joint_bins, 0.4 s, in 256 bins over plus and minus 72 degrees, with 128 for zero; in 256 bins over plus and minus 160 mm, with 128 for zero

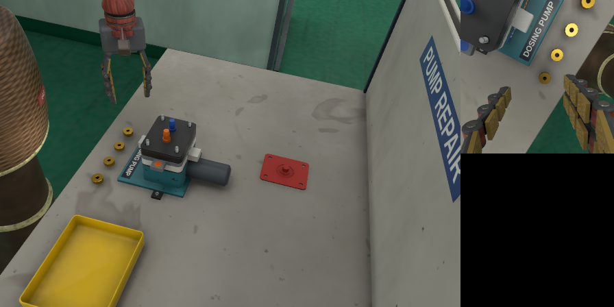R joints 11 5 44 110 1 21 -111, 434 -72 168, 1 0 -100, -99 -16 -1, 69. Torso joints 365. Camera 525 -852 737, 16 69 -71, 99 -13 10

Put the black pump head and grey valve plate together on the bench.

140 137 121 114 128 141 143 223 128
